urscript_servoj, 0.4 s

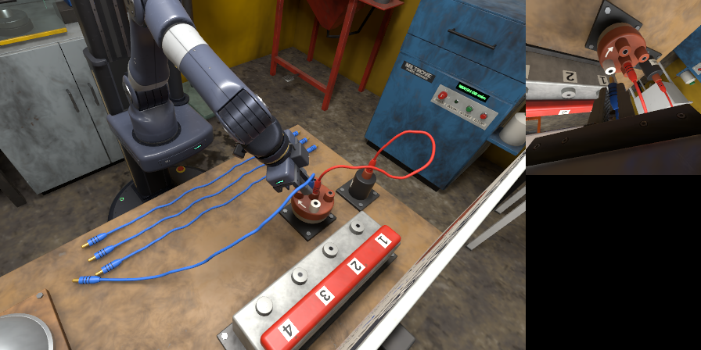R joints 4 37 62 35 64 -58, 659 71 175, 35 49 -80, -71 70 12, 14. Torso joints 391. Base. Camera 886 -295 661, -47 48 -74, 66 75 7
servoj([0.0730, 0.6422, 1.0817, 0.6024, 1.1227, -1.0099])
rq_move(222)
set_torso([0.391])
set_base([0.000, 0.000, 0.0000])

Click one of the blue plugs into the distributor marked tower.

servoj([0.0173, 0.6943, 1.0394, 0.5553, 1.0764, -1.0751])
rq_move(254)
set_base([0.000, 0.000, 0.0001])
